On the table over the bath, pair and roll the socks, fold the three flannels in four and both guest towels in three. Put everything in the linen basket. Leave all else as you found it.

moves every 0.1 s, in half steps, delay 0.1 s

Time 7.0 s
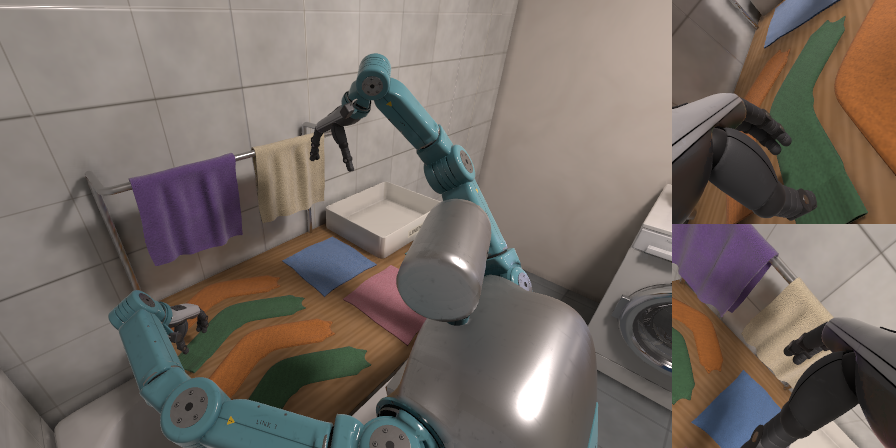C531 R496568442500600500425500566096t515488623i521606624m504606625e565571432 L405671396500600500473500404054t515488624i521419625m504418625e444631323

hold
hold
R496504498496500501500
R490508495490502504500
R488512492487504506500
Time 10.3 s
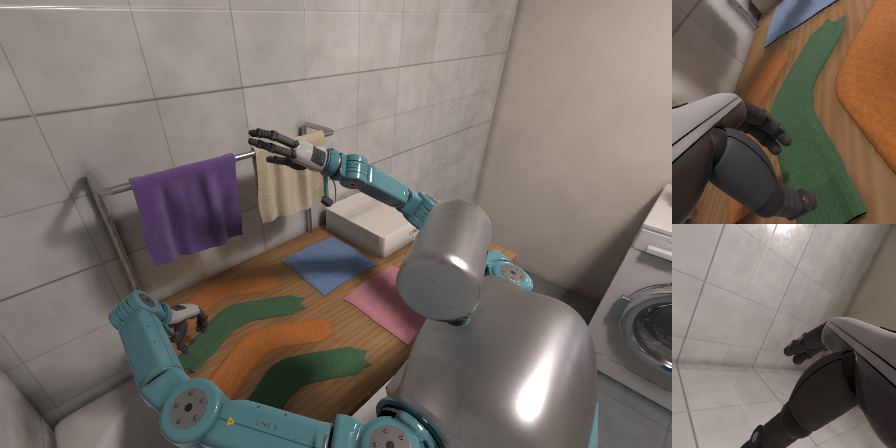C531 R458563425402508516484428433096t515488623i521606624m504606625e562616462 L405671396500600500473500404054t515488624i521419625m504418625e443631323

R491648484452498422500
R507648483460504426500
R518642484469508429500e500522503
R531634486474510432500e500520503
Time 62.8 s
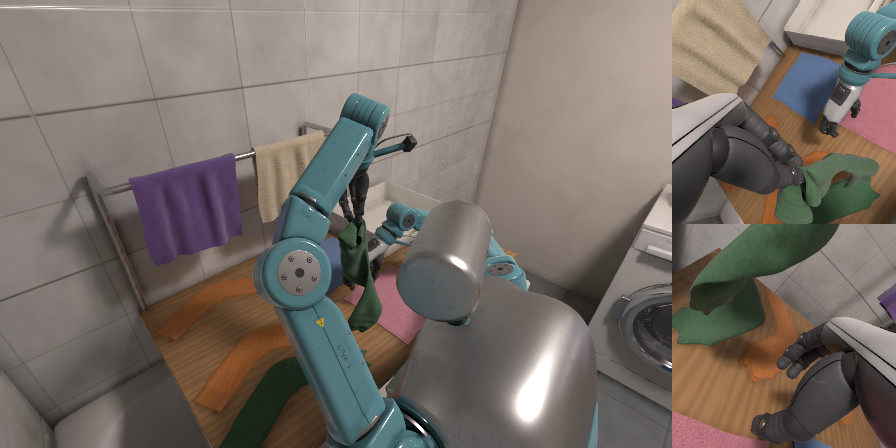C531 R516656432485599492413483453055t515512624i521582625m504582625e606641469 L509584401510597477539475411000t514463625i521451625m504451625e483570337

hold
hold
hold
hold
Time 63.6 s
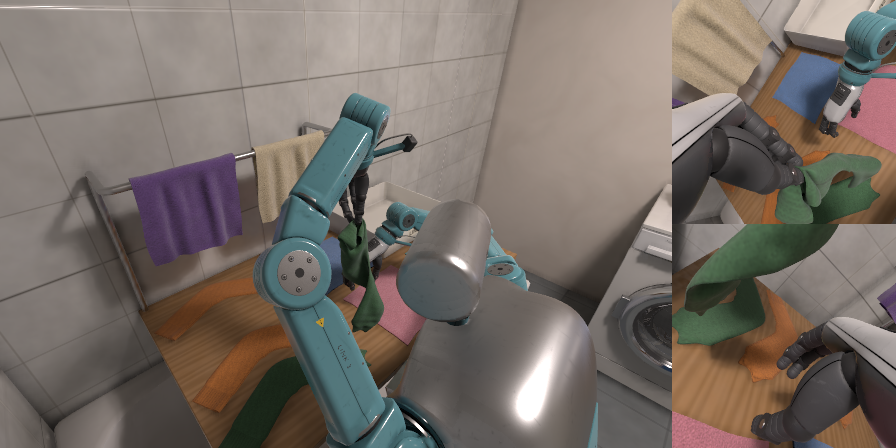C531 R516656432485599492413483453055t515512624i521582625m504582625e606641469 L509584401510597477539475411000t514463625i521451625m504451625e483570337

hold
hold
hold
hold
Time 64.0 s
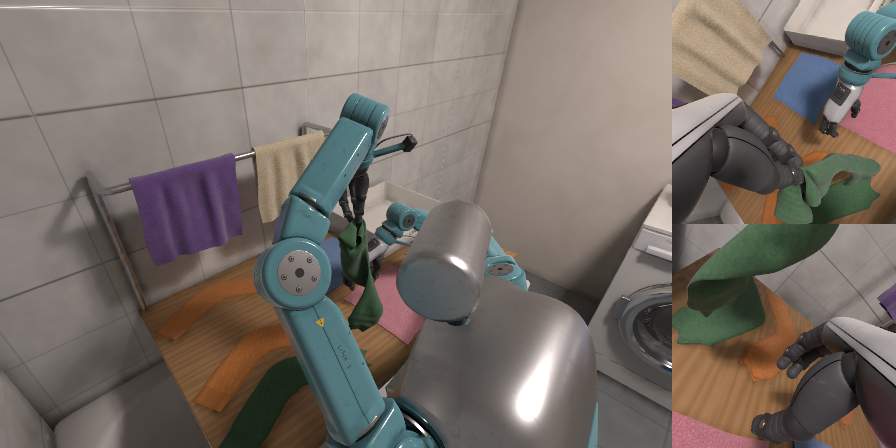C531 R516656432485599492413483453055t515512624i521582625m504582625e606641469 L509584401510597477539475411000t514463625i521451625m504451625e483570337

hold
hold
hold
hold
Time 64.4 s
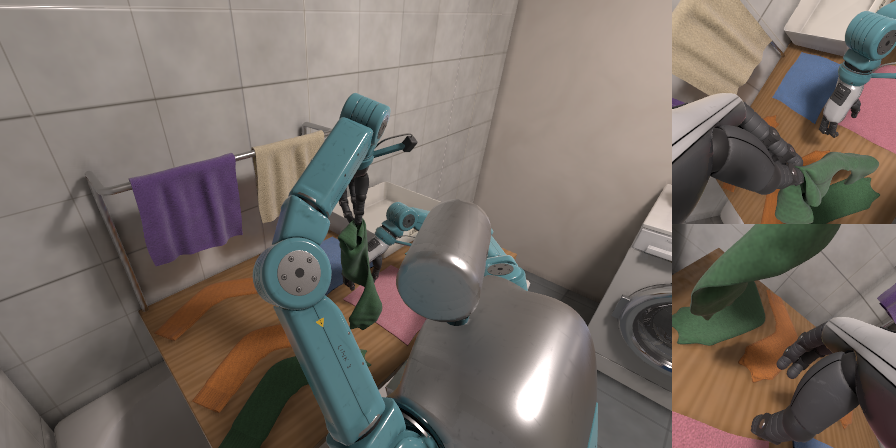C531 R516656432485599492413483453055t515512624i521582625m504582625e606641469 L509584401510597477539475411000t514463625i521451625m504451625e483570337

hold
hold
hold
hold
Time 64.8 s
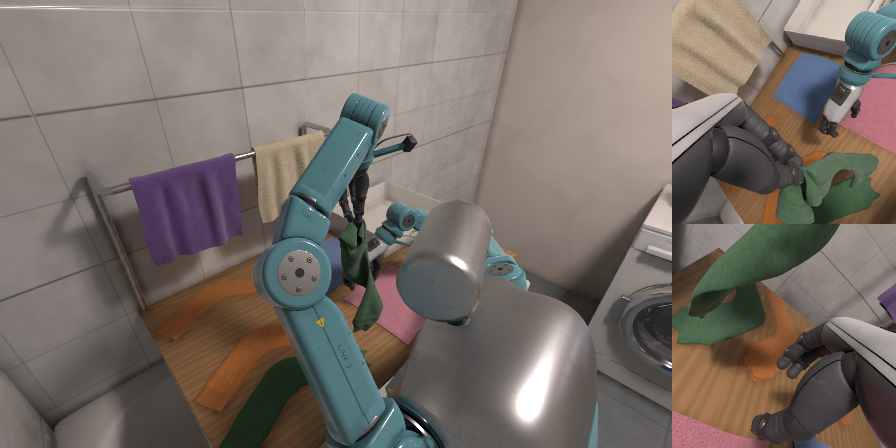C531 R516656432485599492413483453055t515512624i521582625m504582625e606641469 L509584401510597477539475411000t514463625i521451625m504451625e483570337

hold
hold
hold
hold
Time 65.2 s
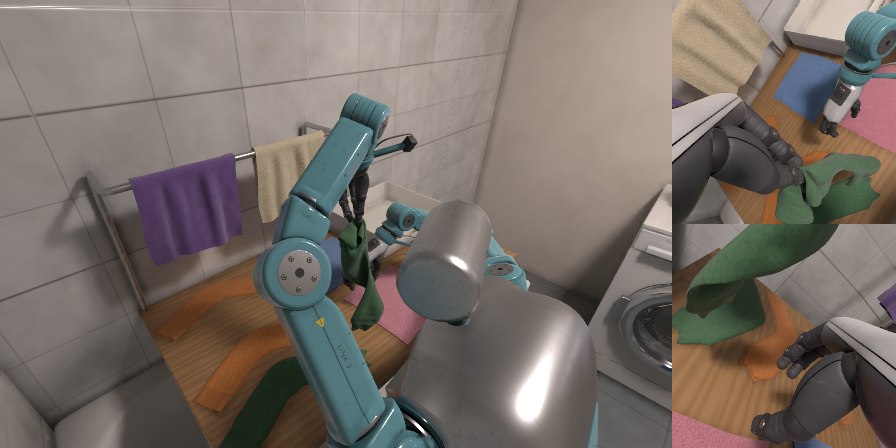C531 R516656432485599492413483453055t515512624i521582625m504582625e606641469 L509584401510597477539475411000t514463625i521451625m504451625e483570337

hold
hold
hold
hold
L500500500499492499500
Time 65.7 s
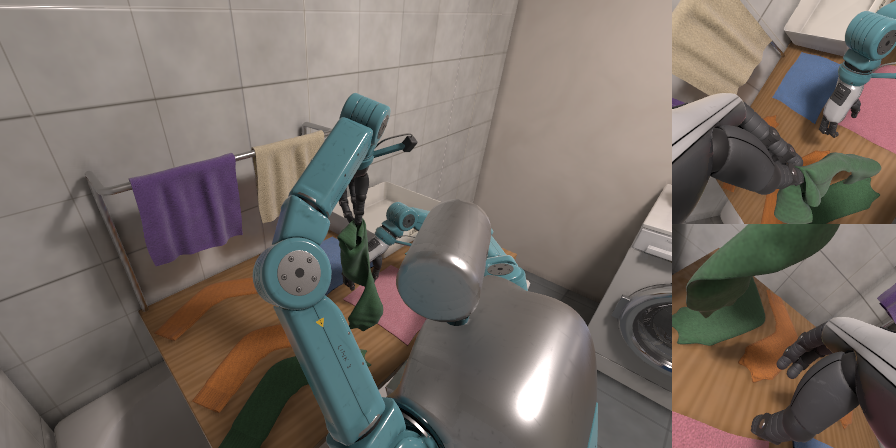C531 R516656432485599492413483453055t515512624i521582625m504582625e606641469 L509584401510597477539475411000t514463625i521451625m504451625e483570337

L501500499497486497500
L506500497497478497500
L509500495497472497500
L510502493497468497500
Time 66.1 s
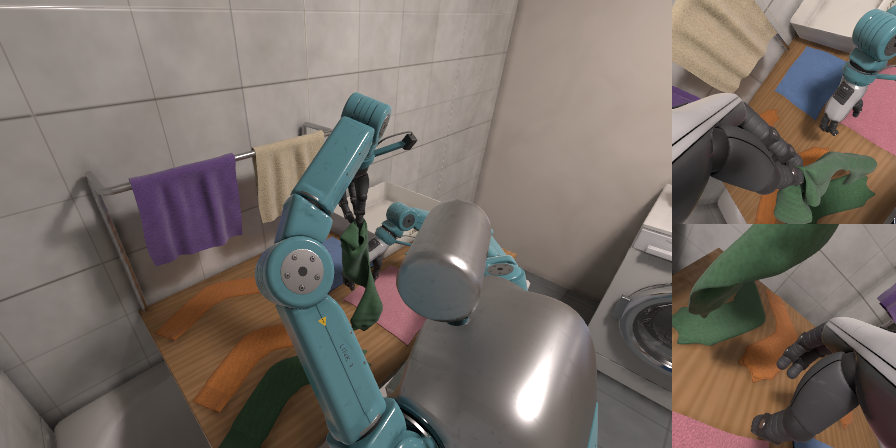C531 R516656432485599492413483453055t515512624i521582625m504582625e606641469 L510584401515596477549473417000t514463625i521451625m504451625e485569338

L510502493496466496500
L510502493496466496500
L512500492495466497500
L512502492495468497500
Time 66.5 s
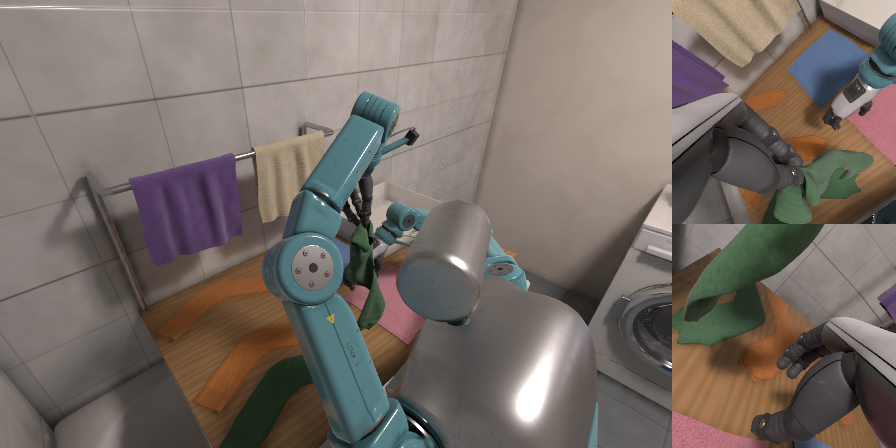C531 R516656432485599492413483453055t515512624i521582625m504582625e606641469 L513584399523595479567469433000t514463625i521451625m504451625e489568338

L513504491497468497500e514490495
L513504491497466497500e517488492
L515502489496466496500e522488494
L516502491496466496500e525486491
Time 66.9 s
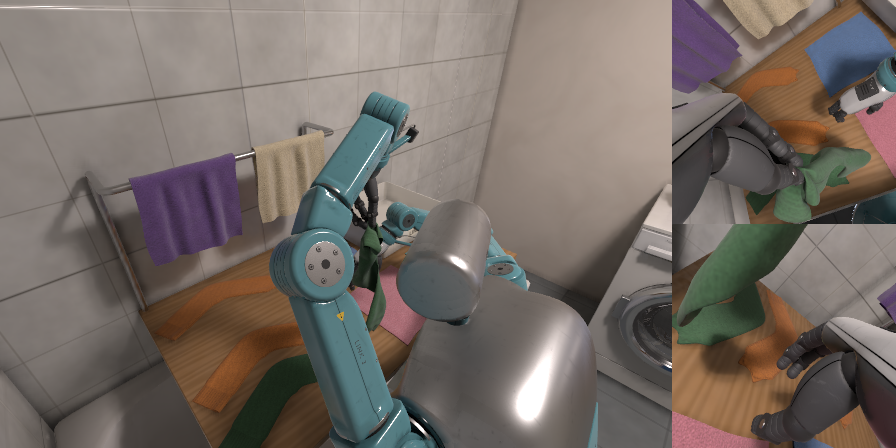C531 R516656432485599492413483453055t515512624i521582625m504582625e606641469 L516585398530594483581465452000t514463625i521451625m504451625e492565337

L516504491497466497500e523486490
L519506488499468496500e519488488
L523508487499468496500e513492491
L525512486499466496500e506494495
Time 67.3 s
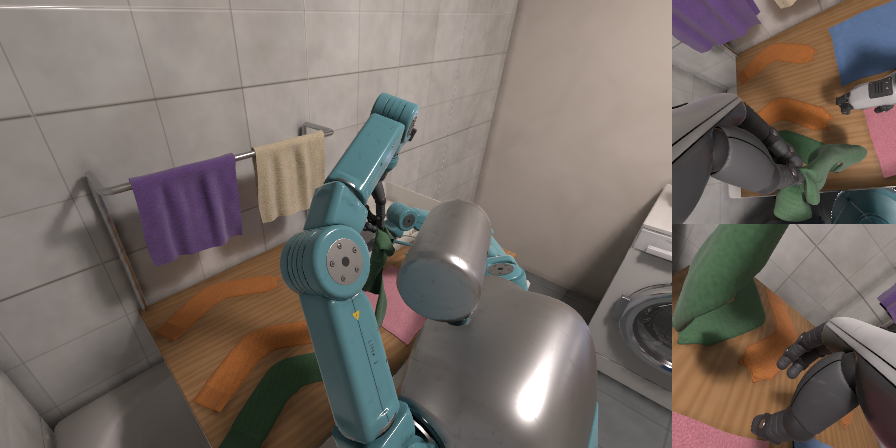C531 R516656432485599492413483453055t515512624i521582625m504582625e606641469 L520586396537592490589462474000t514463625i521451625m504451625e496563335

L528514486500466494500e502498496
L523516487500468494500e499500496
L518518490499468496500e497502500
L510520493497476497500e488506505
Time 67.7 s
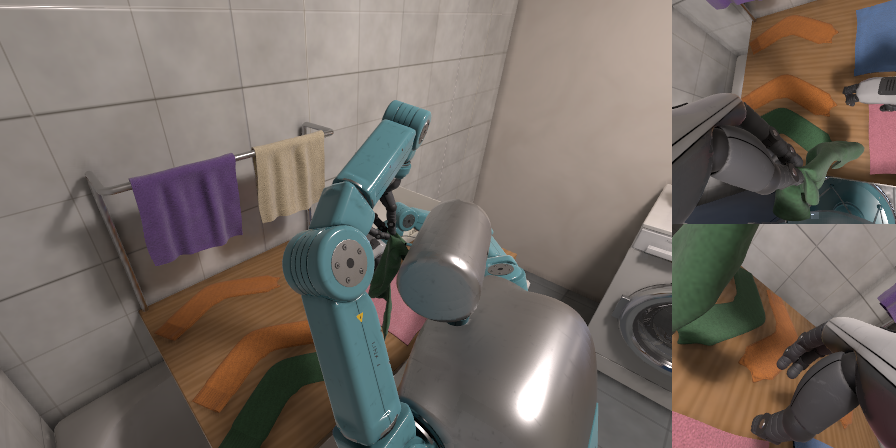C531 R516656432485599492413483453055t515512624i521582625m504582625e606641469 L526589393541591500591459497000t514463625i521451625m504451625e496563334

L503526497499486499500e478510509
L499532499
L496532498
L490528495
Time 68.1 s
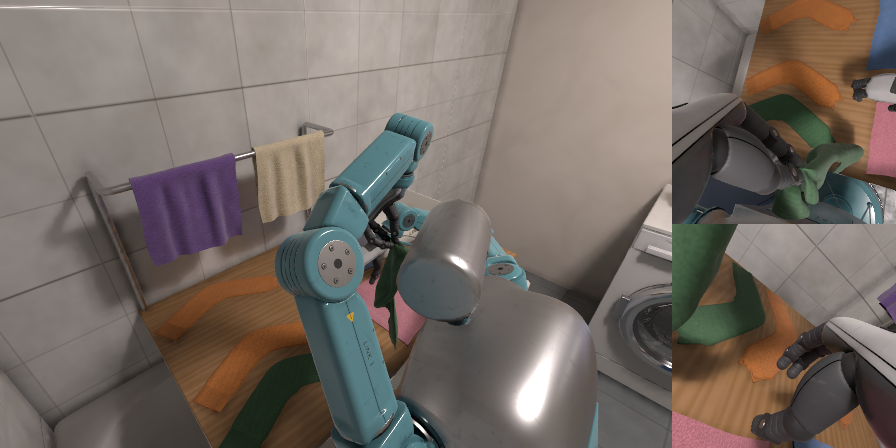C531 R516656432485599492413483453055t515512624i521582625m504582625e606641469 L526595392542591503590458506000t514463625i521451625m504451625e492564335

L482524495
L473516494
L471508494
L468504494
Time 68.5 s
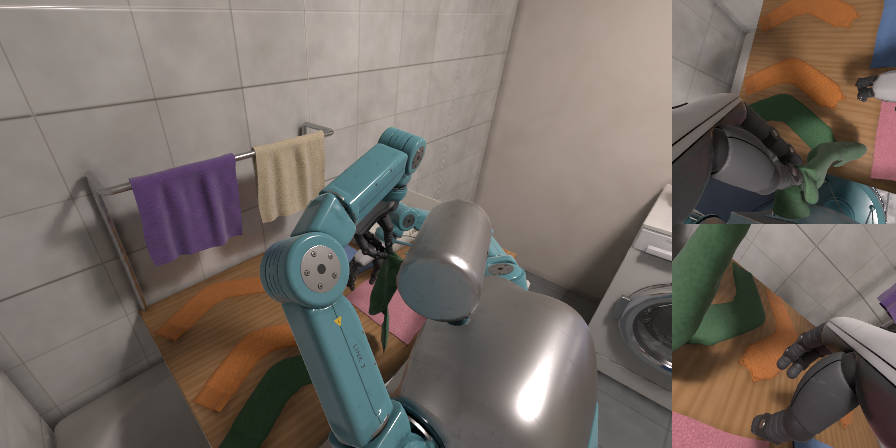C531 R516656432485599492413483453055t515512624i521582625m504582625e606641469 L522599391542591503590458505000t514463625i521451625m504451625e487566333

L466506495
L466506495
L468508494
L468508494500502500500
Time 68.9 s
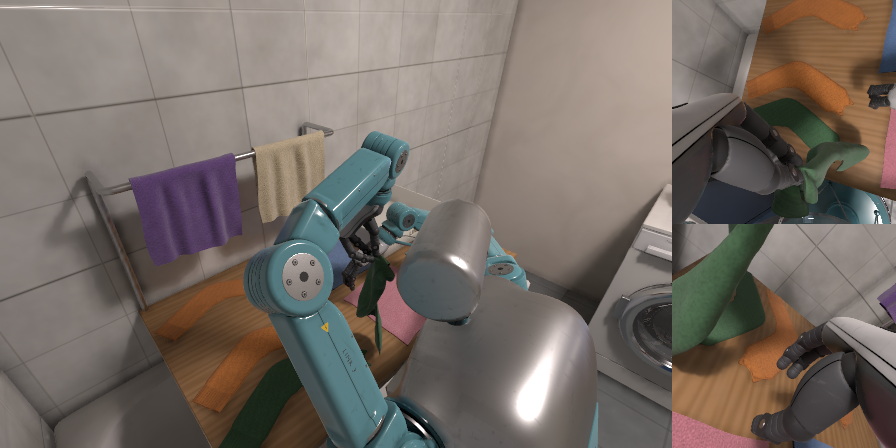C531 R516656432485599492413483453055t515512624i521582625m504582625e606641469 L515600390542591503590458505000t514463625i521451625m504451625e481567330

L468510494500504500500
L468510494499504501500
L468512494499504501500
L469512495500504500500
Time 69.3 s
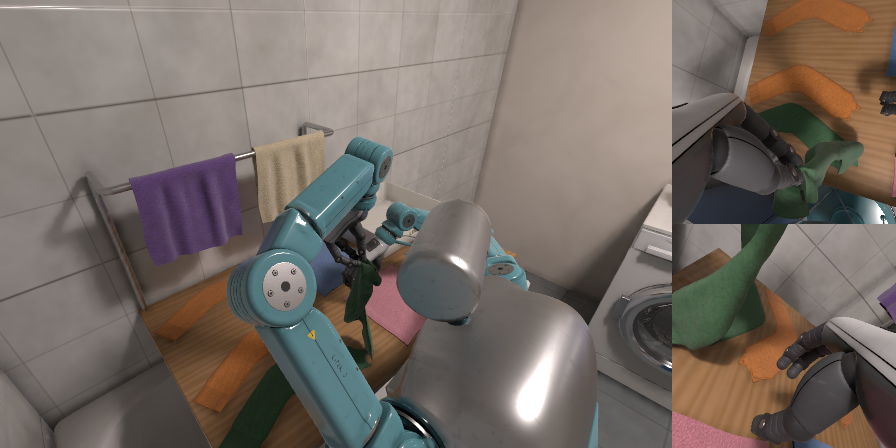C531 R516656432485599492413483453055t515512624i521582625m504582625e606641469 L508602389542591502591458503000t514463625i521451625m504451625e476570328

L469512495500504500500
L471514494500504503500
L471516494500506503500
L471516494501506504500e485506484
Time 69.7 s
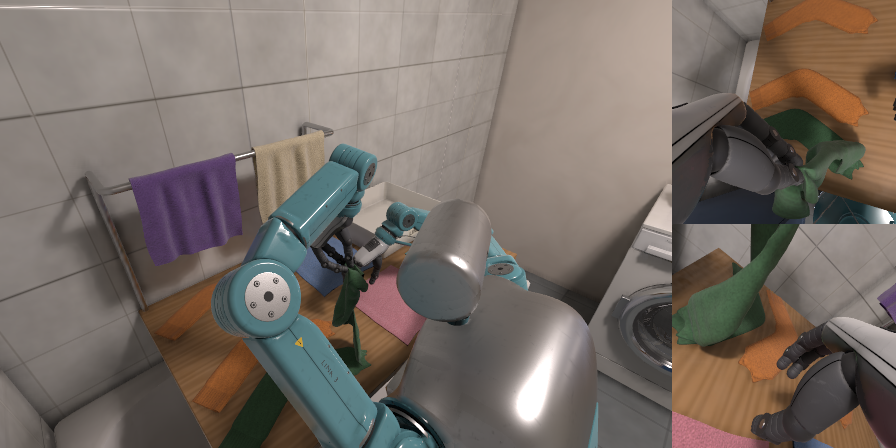C531 R516656432485599492413483453055t515512624i521582625m504582625e606641469 L501605388541591500591459500000t514463625i521451625m504451625e472572326

L471516494501506504500e491500478
L473516494500506506500e491502481
L473518494500508506500e487506485
L473520494500508506500
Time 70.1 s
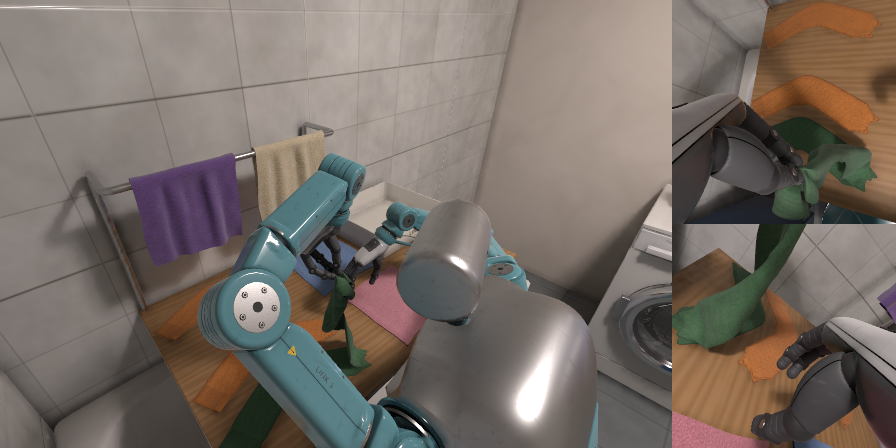C531 R516656432485599492413483453055t515512624i521582625m504582625e606641469 L495609387538592499592462496000t514463625i521451625m504451625e469573322

L473520494501506504500
L479518495501506504500
L480516496501504504500
L486512496500504503500
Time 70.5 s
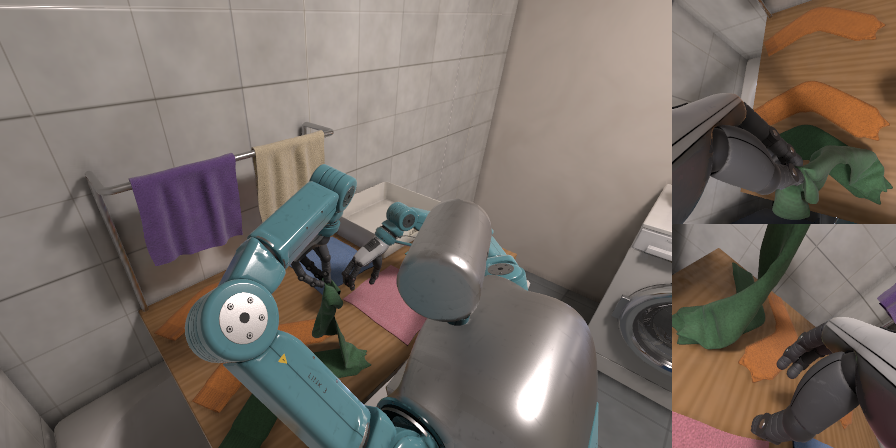C531 R516656432485599492413483453055t515512624i521582625m504582625e606641469 L490613385535594497593465491000t514463625i521451625m504451625e466575320

L490508498
hold
hold
L500500500
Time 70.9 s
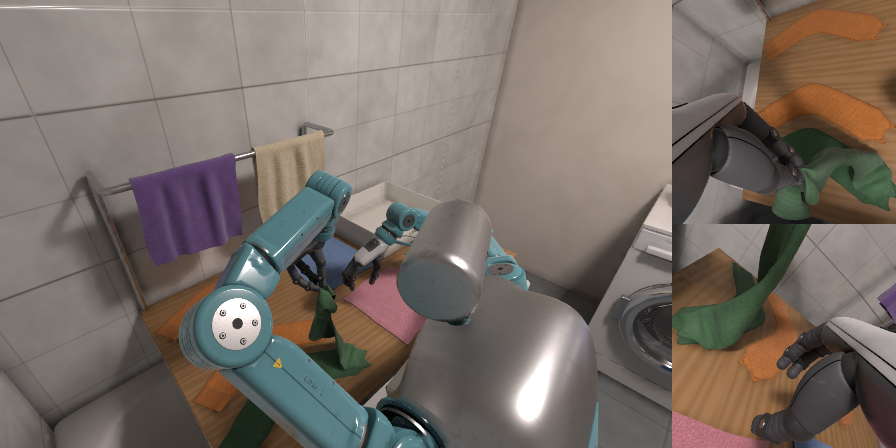C531 R516656432485599492413483453055t515512624i521582625m504582625e606640469 L488615385534594497593466490000t514463625i521451625m504451625e465576319

hold
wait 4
L496506496500502503500
L493512493500506503500
L488516489501508501500
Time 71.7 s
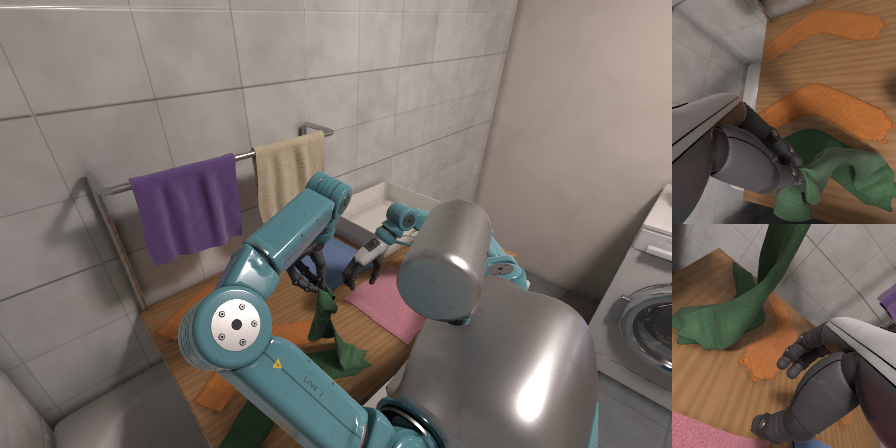C531 R516656432485599492413483453055t515512624i521582625m504582625e606640469 L487616384533594496594467488000t514463625i521451625m504451625e464576318

L484520488501510501500
L482522486501510504500
L484522485501510504500
L484524485500512503500
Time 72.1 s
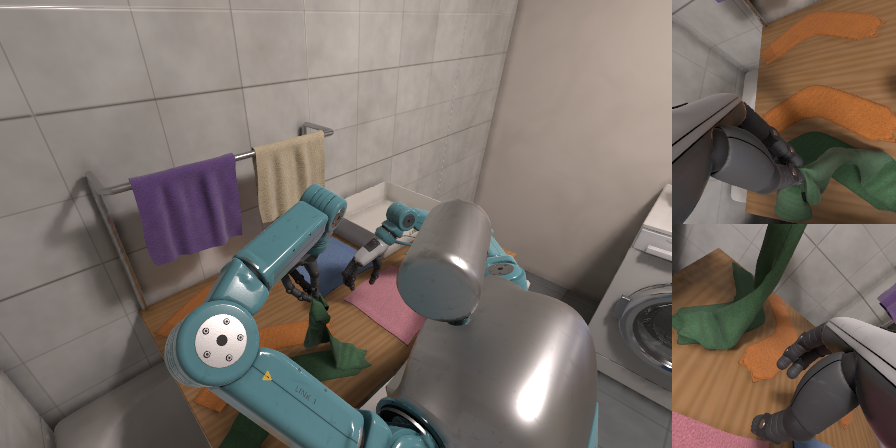C531 R516656432485599492413483453055t515512624i521582625m504582625e606640469 L484621381531595495593469481000t514463625i521451625m504451625e461579314

L482524486500512503500
L482526486501512504500
L482526486501512504500
L482524486501512504500
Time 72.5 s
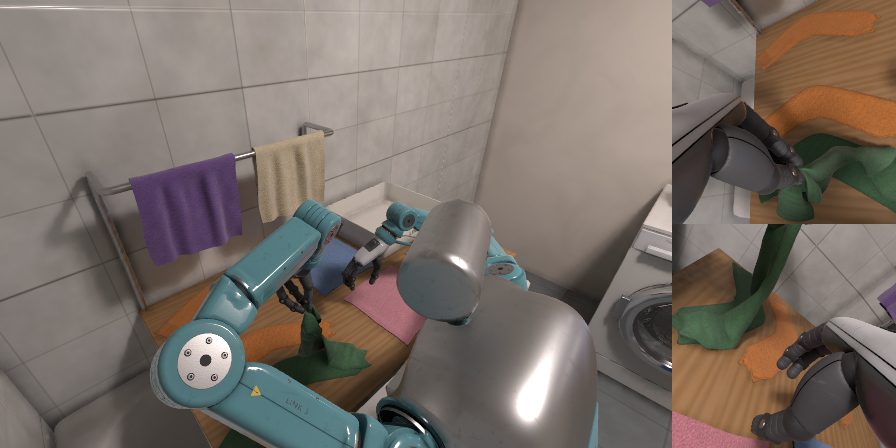C531 R516656432485599492413483453055t515512624i521582625m504582625e606640469 L480626378527596492592472472000t514463625i521451625m504451625e457583310

L482524486501512504500
L482526486501512504500
L484526488501514504500
L484524488501520504500
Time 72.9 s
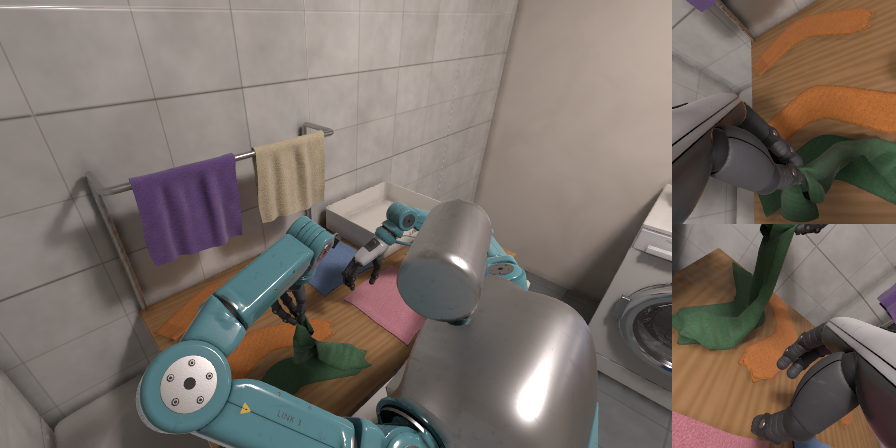C531 R516656432485599492413483453055t515512624i521582625m504582625e606640469 L476632375523597491589475463000t514463625i521451625m504451625e454588306

L482524489503524503500
L482526489503524503500e487524471
L482526489503524503500e489524470
L481526490503524503500e489526470
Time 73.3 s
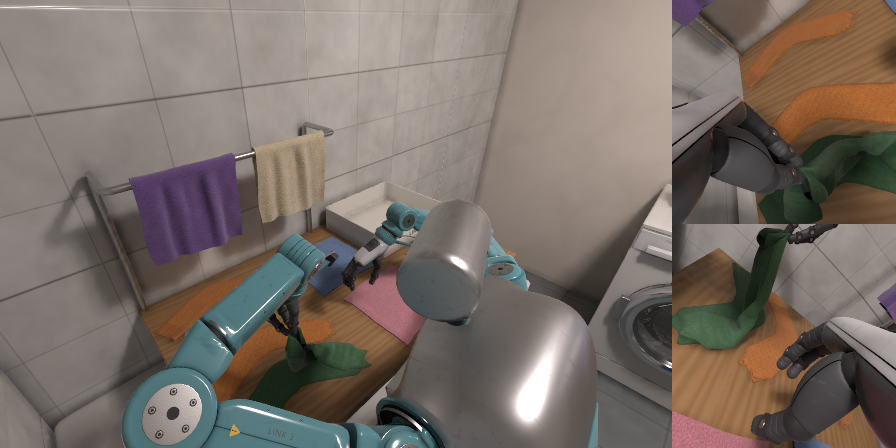C531 R516656432485599492413483453055t515512624i521582625m504582625e606641469 L472637373519597489582478447000t514463625i521451625m504451625e451593300

L481526490503524503500
L482526489501524504500
L482526489503524503500
L484528488503524503500
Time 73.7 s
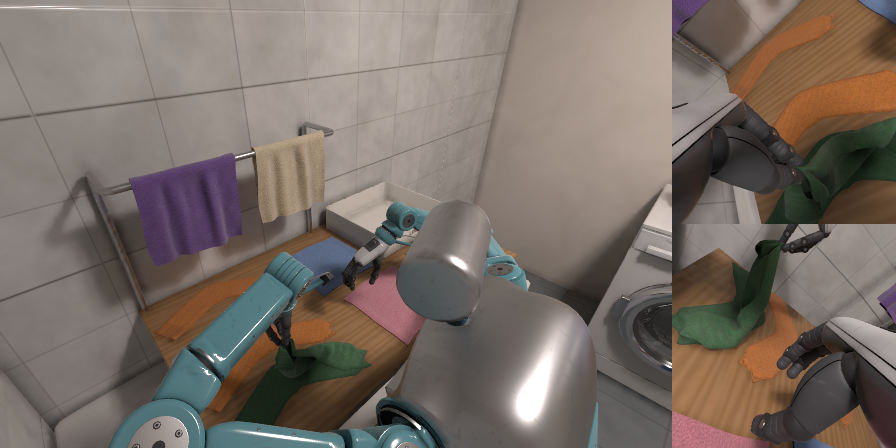C531 R516656432485599492413483453055t515512624i521582625m504582625e606641469 L468643371515598487571481433000t514463625i521451625m504451625e448599293

L487528488503526503500
L487526488503526503500
L487526485503526503500
L488528484504526502500
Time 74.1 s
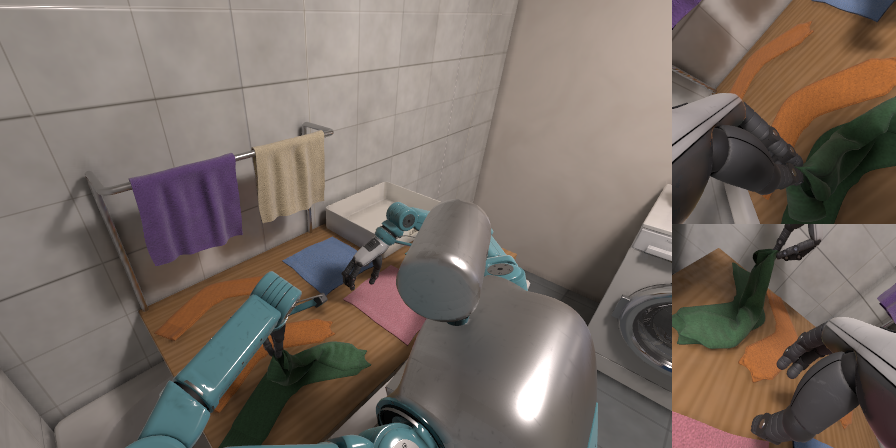C531 R516656432485599492413483453055t515512624i521582625m504582625e606641469 L465649368510599487557483420000t514462625i521451625m504451625e447606286

L489528485504528502500
L489528485504528502500
L489528485504528502500
L489530485504528502500
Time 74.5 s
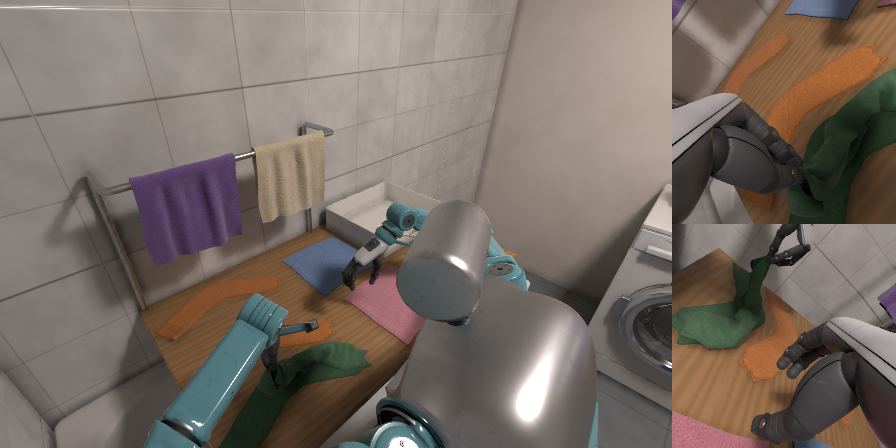C531 R516656432485599492413483453055t515512624i521582625m504582625e606641469 L462655365506599488540487409000t513462625i521451625m504451625e448613278

L489530485504528502500
L488528484504528502500
L488528484504528502500
L488528484503528500500
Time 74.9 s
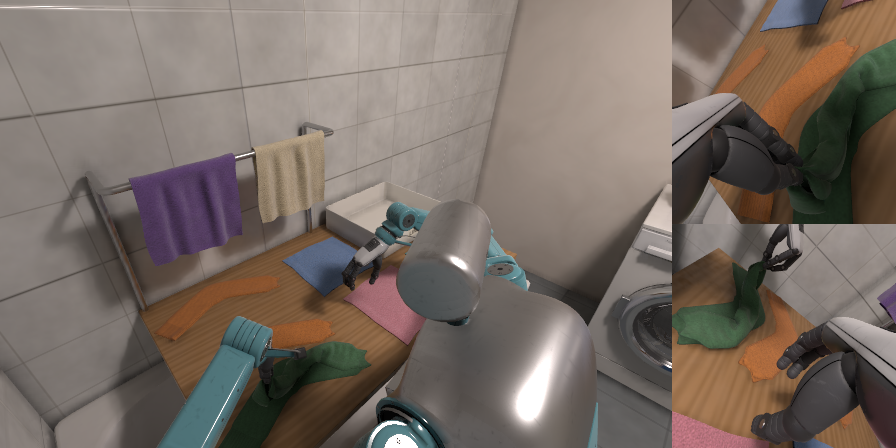C531 R516656432485599492413483453055t515512624i521582625m504582625e606641469 L460661361502600490520490402000t513462625i521451625m504451625e450619271

L491528484503528500500
L490526482504528502500
L490526482506526500500
L490528482504524499500
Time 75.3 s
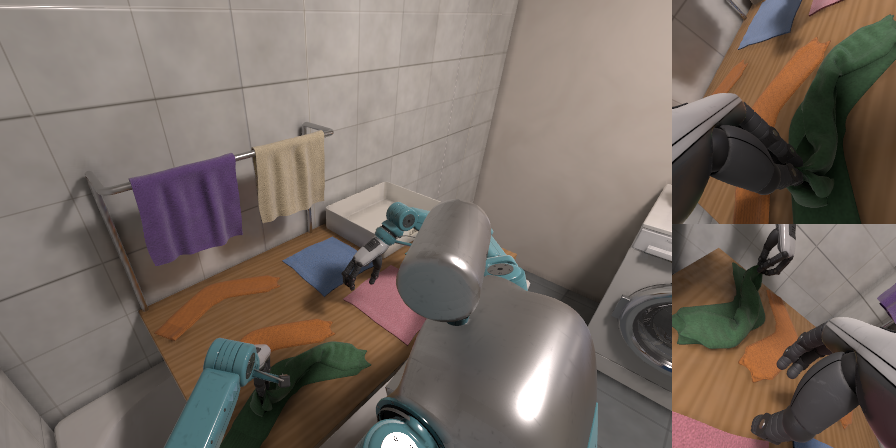C531 R516656432485599492413483453055t515512624i521582625m504582625e606641469 L457667358500600493499493400000t513462625i521452625m504451625e452624266

L488528481504524499500
L490526480504526499500
L490526480504526499500
L490526480504524499500
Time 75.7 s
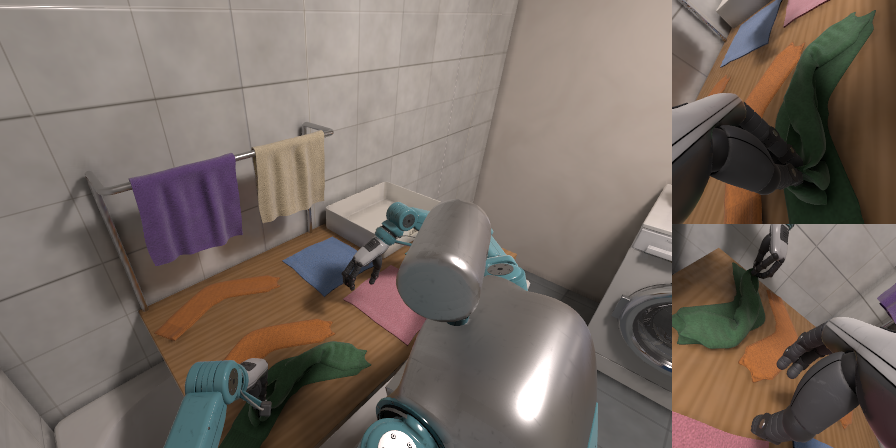C531 R516656432485599492413483453055t515512624i521582625m504582625e606641469 L455673354500600496481497402000t513462625i521452625m504451625e455627261

L490524480506524500500
L493522480503522500500
L494520484503520500500
L495516488503516500500
